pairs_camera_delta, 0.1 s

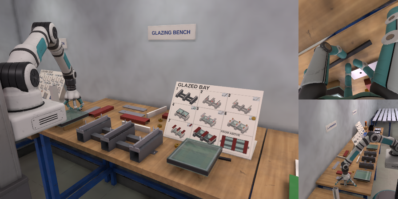R -522 76 1469, 2 96 30, 91 10 -39, 26, tips 0 -21 133, 113 -37 129, 12 17 133, -12 17 133, -113 -37 129. Base. Camera 512, -2 -95 -30

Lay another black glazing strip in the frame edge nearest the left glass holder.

position x=+0 y=+16 z=+5 rotation rx=+0.1 ry=+0.0 rz=-0.1 grip=-1 thumb thumb_x=+0 thumb_y=+0 thumb_z=+0 index index_x=+0 index_y=+0 index_z=+0 middle middle_x=+0 middle_y=+0 middle_z=+0 ring ring_x=+0 ring_y=+0 ring_z=+0 little little_x=+0 little_y=+1 little_z=+0
